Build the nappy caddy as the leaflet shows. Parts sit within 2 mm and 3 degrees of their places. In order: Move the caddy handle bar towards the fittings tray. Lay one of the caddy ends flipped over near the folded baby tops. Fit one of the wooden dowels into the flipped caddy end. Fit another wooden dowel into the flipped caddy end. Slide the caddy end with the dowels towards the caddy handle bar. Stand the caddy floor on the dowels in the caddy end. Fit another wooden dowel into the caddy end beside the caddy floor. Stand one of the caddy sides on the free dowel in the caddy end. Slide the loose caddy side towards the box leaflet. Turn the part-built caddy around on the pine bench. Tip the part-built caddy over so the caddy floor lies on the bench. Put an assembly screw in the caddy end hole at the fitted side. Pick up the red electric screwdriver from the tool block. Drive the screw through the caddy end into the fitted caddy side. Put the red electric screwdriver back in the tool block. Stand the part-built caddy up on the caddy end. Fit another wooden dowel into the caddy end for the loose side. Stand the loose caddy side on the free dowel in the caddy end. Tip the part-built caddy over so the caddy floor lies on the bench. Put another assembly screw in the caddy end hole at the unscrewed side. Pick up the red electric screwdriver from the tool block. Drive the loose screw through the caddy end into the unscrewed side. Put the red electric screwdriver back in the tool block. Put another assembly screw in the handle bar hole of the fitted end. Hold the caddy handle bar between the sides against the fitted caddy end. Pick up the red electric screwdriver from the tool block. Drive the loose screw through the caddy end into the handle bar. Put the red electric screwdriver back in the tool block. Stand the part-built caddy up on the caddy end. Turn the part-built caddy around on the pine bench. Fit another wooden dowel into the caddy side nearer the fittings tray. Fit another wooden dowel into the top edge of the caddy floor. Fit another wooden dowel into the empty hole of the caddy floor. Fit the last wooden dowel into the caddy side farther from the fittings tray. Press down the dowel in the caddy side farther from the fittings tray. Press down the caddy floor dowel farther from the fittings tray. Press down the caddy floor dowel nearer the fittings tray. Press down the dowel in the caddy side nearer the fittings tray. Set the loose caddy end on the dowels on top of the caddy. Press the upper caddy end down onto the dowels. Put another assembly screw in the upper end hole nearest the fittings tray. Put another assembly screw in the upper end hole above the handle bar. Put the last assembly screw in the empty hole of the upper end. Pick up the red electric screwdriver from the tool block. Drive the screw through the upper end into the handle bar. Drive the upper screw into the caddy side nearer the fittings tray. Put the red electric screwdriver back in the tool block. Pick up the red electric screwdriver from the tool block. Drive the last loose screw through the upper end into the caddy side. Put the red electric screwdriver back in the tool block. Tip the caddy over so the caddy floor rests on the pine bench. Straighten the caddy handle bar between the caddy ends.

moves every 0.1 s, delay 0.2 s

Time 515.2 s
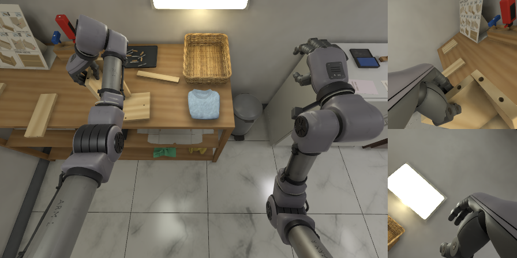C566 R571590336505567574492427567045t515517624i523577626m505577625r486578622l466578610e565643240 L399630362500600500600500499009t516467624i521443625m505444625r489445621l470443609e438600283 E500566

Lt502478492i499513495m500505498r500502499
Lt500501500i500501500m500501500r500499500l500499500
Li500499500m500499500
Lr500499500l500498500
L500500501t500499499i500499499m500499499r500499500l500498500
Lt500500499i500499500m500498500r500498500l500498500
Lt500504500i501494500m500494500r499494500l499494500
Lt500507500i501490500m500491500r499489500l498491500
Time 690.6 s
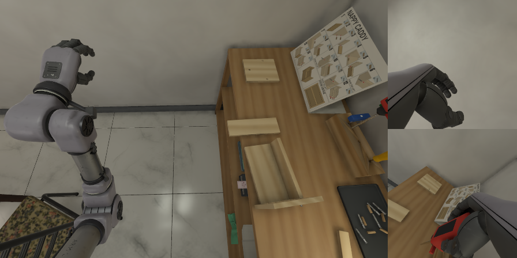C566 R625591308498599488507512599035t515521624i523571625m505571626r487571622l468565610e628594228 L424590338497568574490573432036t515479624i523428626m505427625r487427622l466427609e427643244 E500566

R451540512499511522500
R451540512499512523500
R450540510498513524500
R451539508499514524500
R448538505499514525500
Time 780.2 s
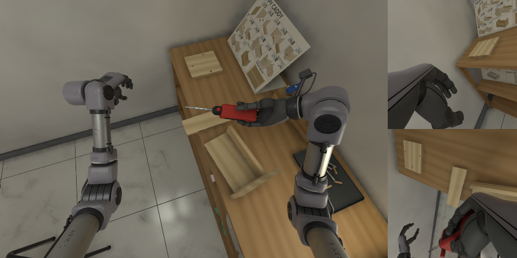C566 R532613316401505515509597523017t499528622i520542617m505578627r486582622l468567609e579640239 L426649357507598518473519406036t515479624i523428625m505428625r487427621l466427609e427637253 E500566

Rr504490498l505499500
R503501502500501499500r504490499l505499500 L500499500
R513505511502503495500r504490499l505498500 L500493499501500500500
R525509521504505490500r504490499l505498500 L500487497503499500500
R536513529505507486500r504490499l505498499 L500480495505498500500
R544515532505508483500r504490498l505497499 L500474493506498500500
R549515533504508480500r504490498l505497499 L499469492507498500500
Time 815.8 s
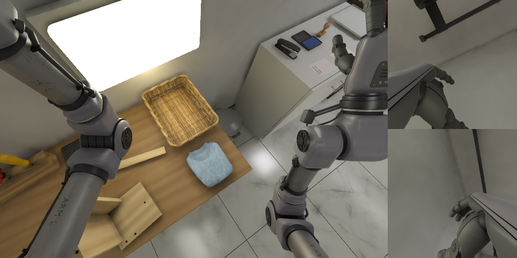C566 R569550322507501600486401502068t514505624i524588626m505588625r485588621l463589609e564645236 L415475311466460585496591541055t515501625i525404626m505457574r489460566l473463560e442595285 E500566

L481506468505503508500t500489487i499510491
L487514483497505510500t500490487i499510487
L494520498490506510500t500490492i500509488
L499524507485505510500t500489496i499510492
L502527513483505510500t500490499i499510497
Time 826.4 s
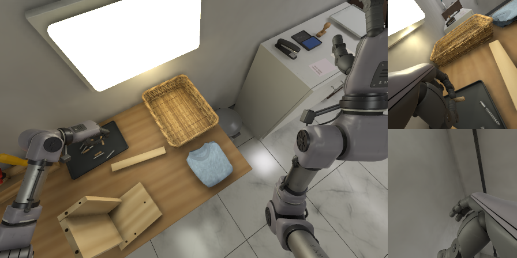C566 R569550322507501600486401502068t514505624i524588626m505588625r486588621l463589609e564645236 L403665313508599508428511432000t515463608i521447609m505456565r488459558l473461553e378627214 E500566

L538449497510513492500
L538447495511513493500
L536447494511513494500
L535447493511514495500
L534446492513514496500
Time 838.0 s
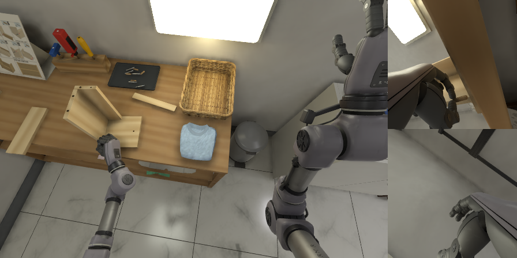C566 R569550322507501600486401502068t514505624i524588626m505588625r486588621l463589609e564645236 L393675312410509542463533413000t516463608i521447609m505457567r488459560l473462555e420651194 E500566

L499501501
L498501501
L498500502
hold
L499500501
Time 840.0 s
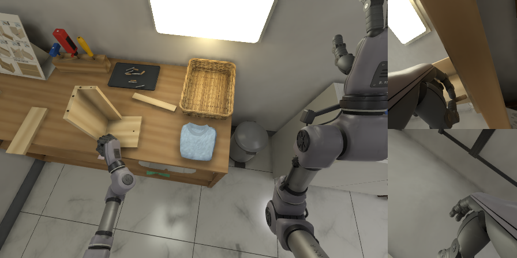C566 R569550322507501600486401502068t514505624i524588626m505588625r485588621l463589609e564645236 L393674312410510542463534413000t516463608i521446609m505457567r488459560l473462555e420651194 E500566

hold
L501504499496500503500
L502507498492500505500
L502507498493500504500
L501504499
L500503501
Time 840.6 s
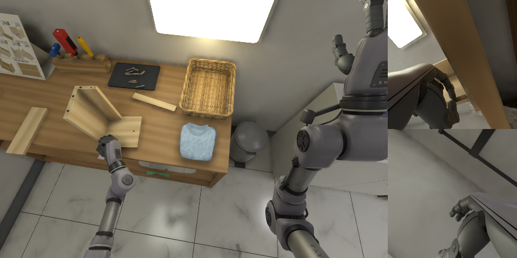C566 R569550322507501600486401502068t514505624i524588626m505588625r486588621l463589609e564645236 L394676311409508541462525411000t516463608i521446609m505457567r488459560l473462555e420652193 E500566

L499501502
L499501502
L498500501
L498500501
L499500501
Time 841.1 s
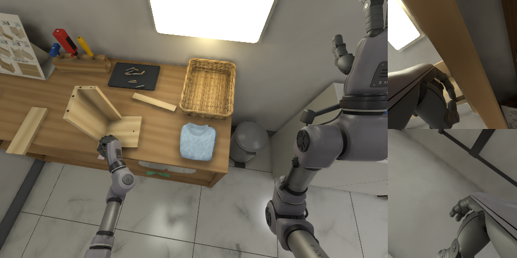C566 R569550322507501600486401502068t514505624i524588626m505588625r485588621l463589609e564645236 L393677312409508541462525411000t516463608i521446609m505457567r488459560l473462555e420652194 E500566

hold
L501501500
L501501499
hold
L501500499
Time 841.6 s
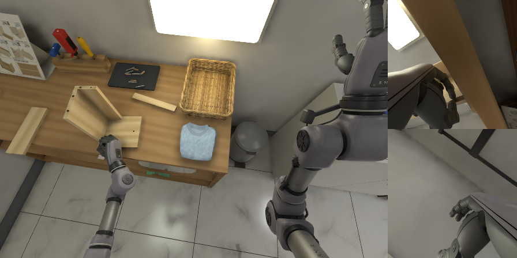C566 R569550322507501600486401502068t514505624i524588626m505588625r485588621l463589609e564645236 L393677312409508541462525411000t516463608i521446609m505457567r488459560l473462555e420652194 E500566

hold
hold
hold
L500501500
L500502500
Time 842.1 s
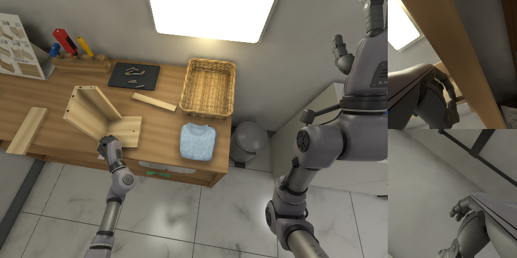C566 R569550322507501600486401502068t514505624i524588626m505588625r486588621l463589609e564645236 L394677312409508541462525411000t516463608i521446609m505457567r488459560l473462555e421652194 E500566

L500502500
L501502499
L501502499
hold
hold
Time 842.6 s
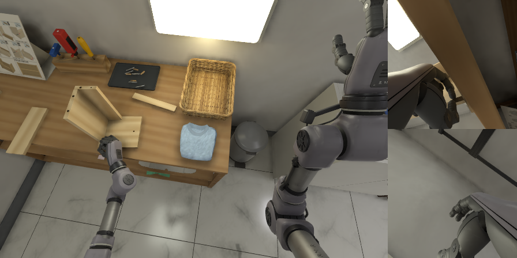C566 R569550322507501600486401502068t514505624i524588626m505588625r486588621l463589609e564645236 L394678311409508541462525411000t515463608i522446610m505457567r488459560l473462555e421652194 E500566

Lt501498499
Lt500499500i500501500
Lt500501500i500499500
hold
Lt500502500i500499500
Lt500502500i500498500
Lt500505500i500494500m500500503r500501503l500500502
Lt500506500i501493500m500500505r500501504l500501504
Lt500504500m500500505r500501504
Lm500500504r500500503
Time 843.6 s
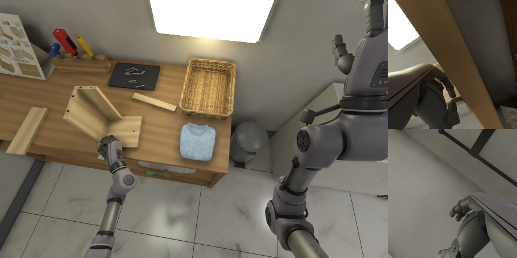C566 R569550322507501600486401502068t514505624i524588626m505588625r486588621l463589609e564645236 L394678311409508541462525411003t515467608i522442610m505457569r489459562l473462556e421652194 E500566

Ll500500501
Ll500500501
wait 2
L509497496
L517491492
L521480491
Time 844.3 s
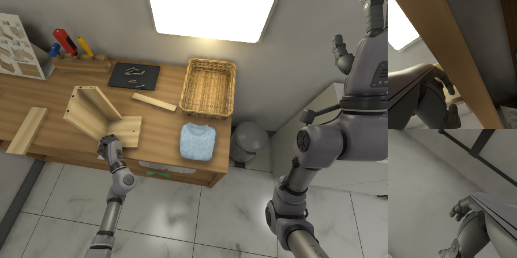C566 R569550322507501600486401502068t514505624i524588626m505588625r486588621l463589609e564645236 L394678311409508541462525411008t515470608i522438610m505457574r489460566l473463559e422652193 E500566

L518470492
L513466495
L509470496
L507477497
L505483498
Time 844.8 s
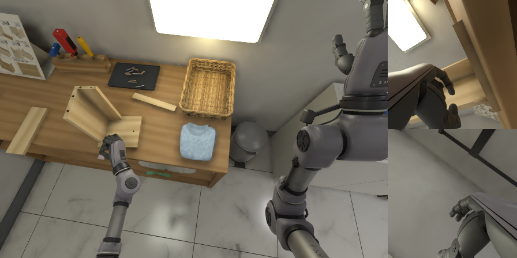C566 R569550322507501600486401502068t514505624i524588626m505588625r485588621l463589609e564645236 L403665307409508541462525411008t515470608i522438610m505457574r489460566l473463559e428652187 E500566

L502490499
hold
L500500500
hold
hold
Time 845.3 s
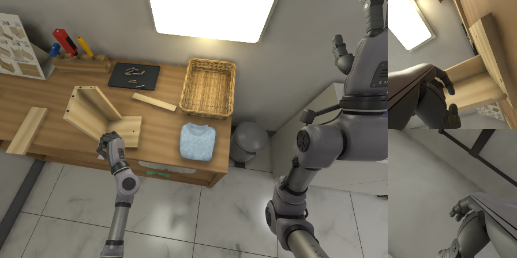C566 R569550322507501600486401502068t514505624i524588626m505588625r486588621l463589609e564645236 L404659307409508541462525411008t515470608i522438610m505457574r489460566l473463559e430652186 E500566

hold
hold
L500501501
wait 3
L501501502499505493500
L501502505498510487500
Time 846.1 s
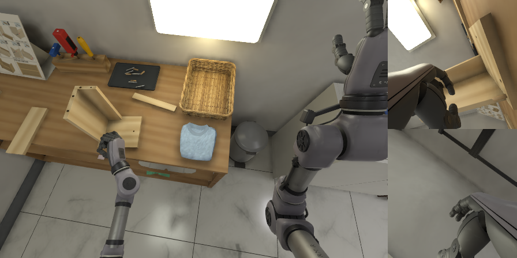C566 R569550322507501600486401502068t514505624i524588626m505588625r485588621l463589609e564645236 L404659307409508541462525411008t515470608i522438610m505457574r489460566l473463559e430652186 E500566

L503502507497513484500
L505502507497513484500
L508501505498512486500
L508501503500510488500
L507501502500509490500
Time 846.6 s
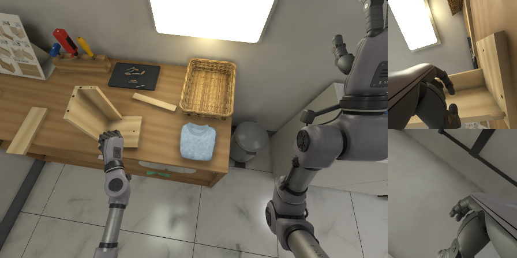C566 R569550322507501600486401502068t514505624i524588626m505588625r485588621l463589609e564645236 L407661310424531557452532418008t515470608i522438610m505457574r489460566l473463559e425651184 E500566

L507500502500509492500
L508499502500509492500
L508500501500508492500
L509500501500508491500
L509499500500509492500
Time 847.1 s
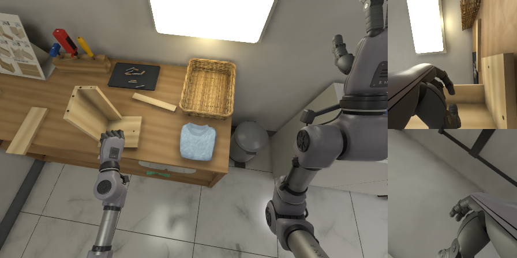C566 R569550322507501600486401502068t514505624i524588626m505588625r486588621l463589609e564645236 L411662312439542567445540426008t515470608i522438610m505457574r489460566l473463559e421650182 E500566

L509498500501509492500
L509498499501509492500
L510498499501509491500e496498497
L510498498501509491500
L510497497502509492500
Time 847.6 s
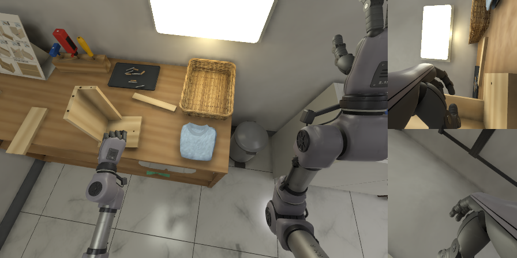C566 R569550322507501600486401502068t514505624i524588626m505588625r486588621l463589609e564645236 L417662312458549576441549435008t515470608i522438610m505457574r489460566l473463559e418649181 E500566

L508497497502508492500
L508497496502508492500
L509497496502509492500
L509496494503509491500
L509496493503510489500
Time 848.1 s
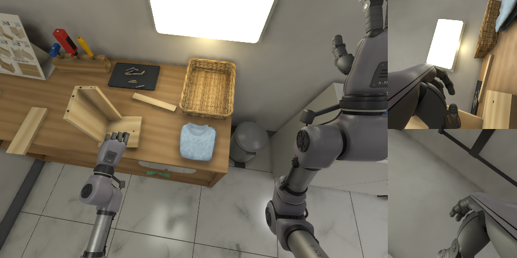C566 R569550322507501600486401502068t514505624i524588626m505588625r486588621l463589609e564645236 L422660310477552582440559446008t515470608i522438610m505457574r489460566l473463559e416647179 E500566

L509494488504513485500
L508493484506515482500
L503492477508516478500
L496493472510515475500
L484495468511512474500
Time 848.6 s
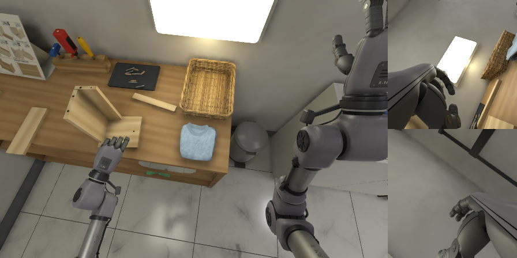C566 R569550322507501600486401502068t514505624i524588626m505588625r486588621l463589609e564645236 L428657303511546588449579465008t515470608i522438610m505457574r489460566l473463559e410644175 E500566

L471499464511507475500
L460504462511501477500
L452509459510497479500
L449512459509494484500
L447514458507492488500
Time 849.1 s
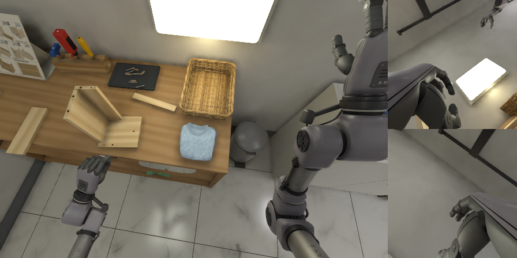C566 R569550322507501600486401502068t514505624i524588626m505588625r486588621l463589609e564645236 L413656285535518592485598486008t515470608i522438610m505457574r489460566l473463559e400637168 E500566

L448514458506490491500
L449514457505489493500
L451513456504489496500
L453512455504489498500
L456510456503489500500
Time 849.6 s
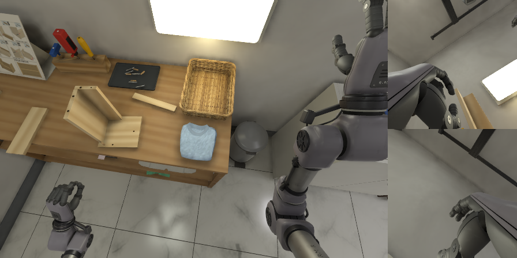C566 R569550322507501600486401502068t514505624i524588626m505588625r485588621l463589609e564645236 L386661264521504598501600495008t515470608i522438610m505457574r489460566l473463559e394630163 E500566

L462508458502490501500
L472504467502492502500
L481502477501494502500
L490501488
L496501496
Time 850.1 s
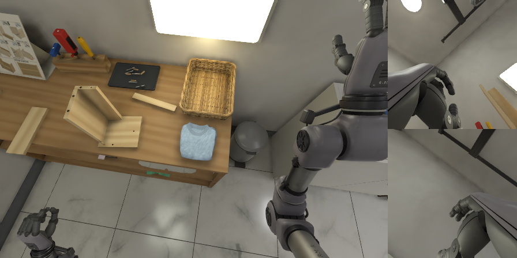C566 R569550322507501600486401502068t514505624i524588626m505588625r486588621l463589609e564645236 L367664245506500600500600500008t515470608i522438610m505457574r489460566l473463559e391626161 E500566

hold
hold
B500501500
B501506499
L500500500 B504516498
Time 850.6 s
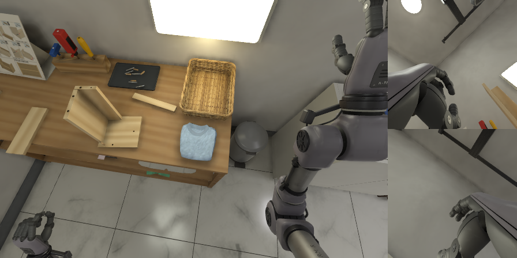C566 R569550322507501600486401502068t514505624i524588626m505588625r486588621l463589609e564645236 L366664244505500600500600500008t515470608i522438610m505457574r489460566l473463559e391626161 E500566

B507528496
B509540495
B511549493
B513558492
B514562492
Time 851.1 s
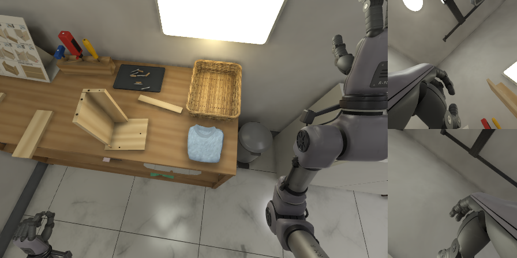C566 R569550322507501600486401502068t514505624i524588626m505588625r486588621l463589609e564645236 L366665244505500600500600500008t515470608i522438610m505457574r489460566l473463559e391626161 E500566

B515566491
B516568491
B516568491
B515565491
B514560491
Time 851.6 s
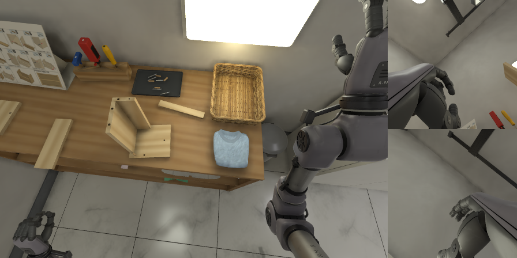C566 R569550322507501600486401502068t514505624i524588626m505588625r485588621l463589609e564645236 L366664244505500600500600500008t515470608i522438610m505457574r489460566l473463559e391626161 E500566

B512553492
B510543494
B508534496
B505523497
B502511499
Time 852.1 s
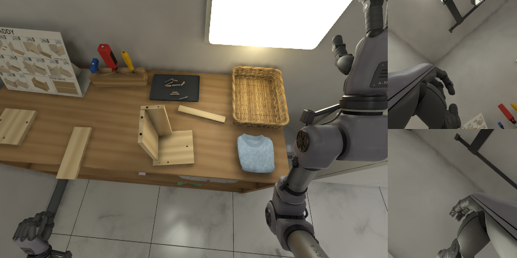C566 R569550322507501600486401502068t514505624i524588626m505588625r486588621l463589609e564645236 L366664244505500600500600500008t515470608i522438610m505457574r489460566l473463559e391626161 E500566

hold
hold
hold
hold
hold
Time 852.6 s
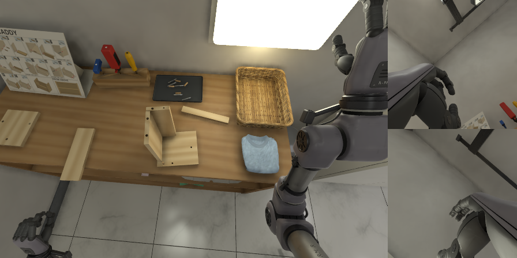C566 R569550322507501600486401502068t514505624i524588626m505588625r486588621l463589609e564645236 L366664244505500600500600500008t515470608i522438610m505457574r489460566l473463559e391626161 E500566

hold
hold
R500501500 L500501500
R500506500e500506500 L500506500e500506500
R500514500e500515501 L500514500e500514500
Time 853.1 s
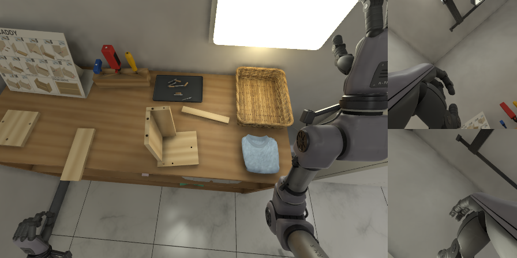C566 R569551322507501600486401502068t514505624i524588626m505588625r486588621l463589609e564645236 L366664244505500600500600500008t515470608i522438610m505457574r489460566l473463559e391626161 E500566

R500522500e500522499 L500522500e501522501
R500527500e500524495 L500527500e503527504
R500526500e500524495 L500526500e503526503
R500524500e500523498 L500524500e502524502
R500521500e500521500 L500521500e500521500
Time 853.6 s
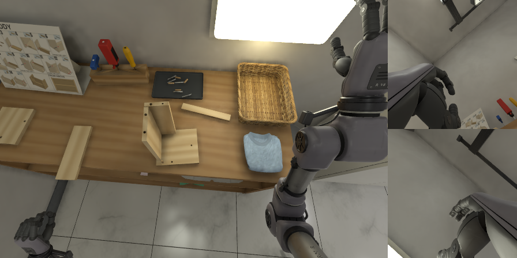C566 R569552322507501600486401502068t514505624i524588626m505588625r486588621l463589609e564646234 L366666244505500600500600500008t515470608i522438610m505457574r489460566l473463559e392628162 E500566

R500520500e500521501 L500520500e499520499
R500519500e500520503 L500519500e498519498
R500515500e501519507 L500516500e496515496
R500509500e501512506 L500509500e496509496
hold
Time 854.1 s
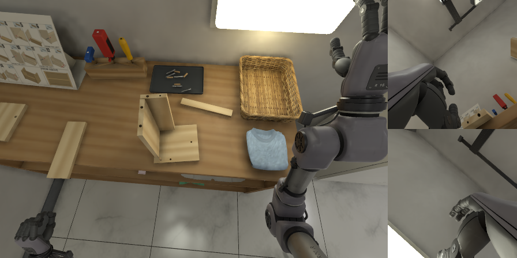C566 R569551322507501600486401502068t514505624i524588626m505588625r486588621l463589609e564646235 L366665244505500600500600500008t515470608i522438610m505457574r489460566l473463559e392627161 E500566

hold
hold
hold
hold
Lt500502503i500497504m500500503r500500501
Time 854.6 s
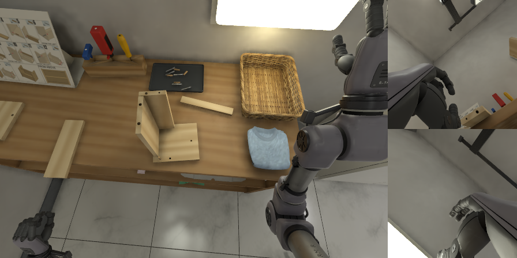C566 R569550322507501600486401502068t514505624i524588626m505588625r486588621l463589609e564645236 L366664244505500600500600500008t515470608i522438610m505457574r489460566l473463559e391626161 E500566

Lt500511511i501486513m500498517r500502510l500501503
Lt500527516i502469516m500481539r500493535l501502521
Lt500535513i503464510m500448547r498467553l497481544
Lt500531504i503472501m500445534r496441545l489446544
Lt500518499m500455513r495445522l487438524
Lt500508498m500478501l491457502
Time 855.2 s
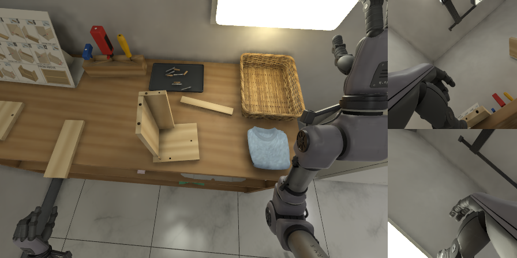C566 R569550322507501600486401502068t514505624i524588626m505588625r486588621l463589609e564645236 L366664244505500600500600500083t515505625i525399626m505415625r487433619l471447604e391626161 E500566

Lm500491499r499484498l496480493
Lr499491499l498492496
L500500501t500497501i500504502m500500499r500500499l502509503
L499500511t500494502i499509502m500504500r501507500l502511505
L499500523t500490501i499513501m500508500r501511500l501506503
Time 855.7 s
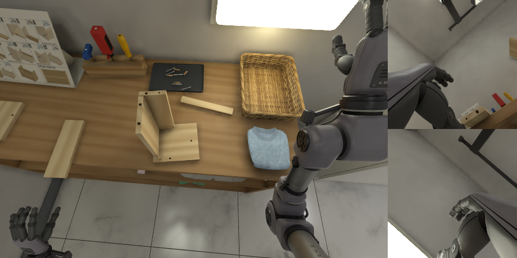C566 R569550322507501600486401502068t514505624i524588626m505588625r486588621l463589609e564645236 L366664244505500600500600500096t515512623i526395624m505394625r484395622l461401605e391626161 E500566

L499500533t500489501i499512500m500510500r501511500l500502501
L499500537t500489500i499509499m500511500r501511500l501504501
L499500533t500490500i499508500m500511500r501511500l502508501
L499500524t500490500i499510500m500511500r501511500l502510501
L499500513t500490500i499511500m500511500r501511500l502510500
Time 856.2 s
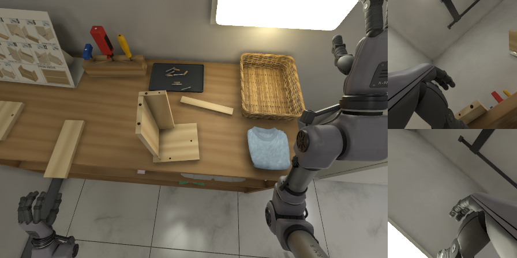C566 R569550322507501600486401502068t514505624i524588626m505588625r486588621l463589609e564645236 L366664259505500600500600500071t515496625i524412625m505408625r486413622l464413609e391631168 E500566

Lt500490500i499510500m500511500r500505500l501504500
Lt500491500i500505500m500511500r500505500l501504500
Lt500498500i500503500m500505500r500503500l501503500
Lt500497500m500504500
Lt500499499i500502500m500501500r500502500
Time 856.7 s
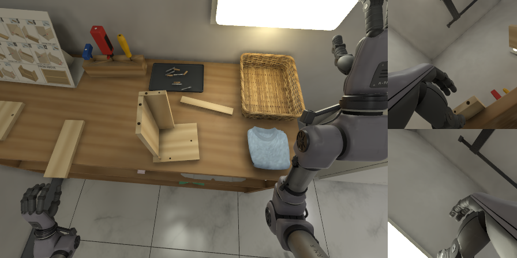C566 R569550322507501600486401502068t514505624i524588626m505588625r486588621l463589609e564645236 L366664263505500600500600500044t515483625i523424625m505424625r487424622l466423609e391632170 E500566

Lt501489498i499507499m500503499
L501500500t500498500i500501500m500501500
Li500499500
hold
hold
L500500513
